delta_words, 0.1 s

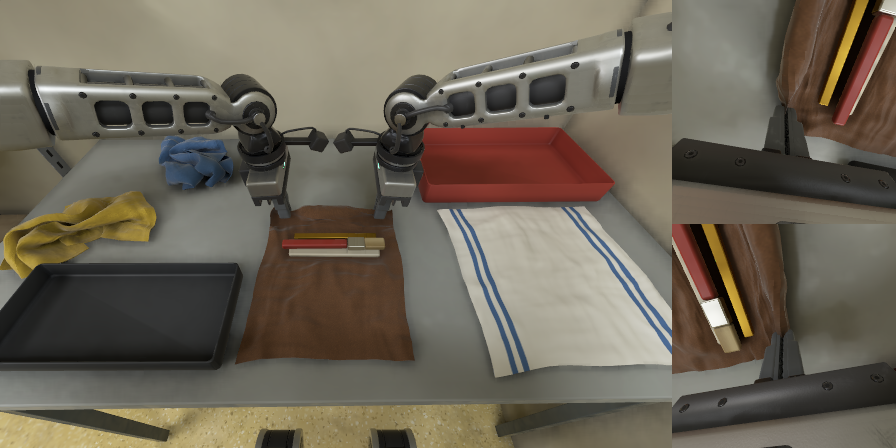R 82 387 374, -9 99 5, -1 -5 100, 2. L -97 386 375, 9 99 5, 0 5 -100, 2. Base. Head 0 49. Camera 418, 0 75 66, 100 0 0

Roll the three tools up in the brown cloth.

R up 9 near 2 tipaway 2 open 2 L up 10 near 3 tipaway 2 open 1 B500500500 E500501
